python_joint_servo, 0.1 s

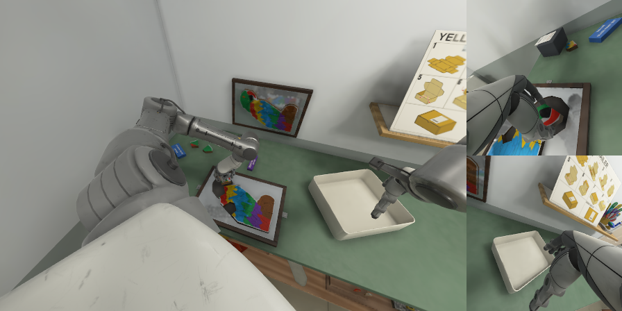R joints 79 41 -64 113 -127 93 -97, 561 -24 305, 0 0 -100, 100 0 0, 104, tips 9 -10 133, 25 112 135, 7 113 135, -11 113 131. L joints 30 71 -59 115 83 -101 -146, 379 450 51, 0 0 -100, 96 -29 0, 30, tips 13 -18 134, 16 -79 135, 7 -48 69, -11 -46 62. Torso joints 822. Base. Head 50 47. Camera 107 63 720, 44 52 -73, 77 -64 0
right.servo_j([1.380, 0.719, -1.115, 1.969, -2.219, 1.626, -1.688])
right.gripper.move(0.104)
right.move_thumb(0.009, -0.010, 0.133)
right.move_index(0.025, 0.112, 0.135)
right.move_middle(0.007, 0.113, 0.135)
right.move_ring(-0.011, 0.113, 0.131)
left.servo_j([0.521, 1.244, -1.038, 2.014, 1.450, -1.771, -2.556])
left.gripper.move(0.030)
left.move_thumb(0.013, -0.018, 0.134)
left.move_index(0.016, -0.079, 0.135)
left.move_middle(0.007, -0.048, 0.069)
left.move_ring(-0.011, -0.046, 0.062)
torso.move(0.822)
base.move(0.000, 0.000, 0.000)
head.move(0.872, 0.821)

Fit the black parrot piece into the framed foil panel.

left.servo_j([0.519, 1.241, -1.038, 2.009, 1.450, -1.767, -2.556])
left.gripper.move(0.015)
left.move_thumb(0.012, -0.025, 0.133)
left.move_index(0.017, -0.073, 0.134)
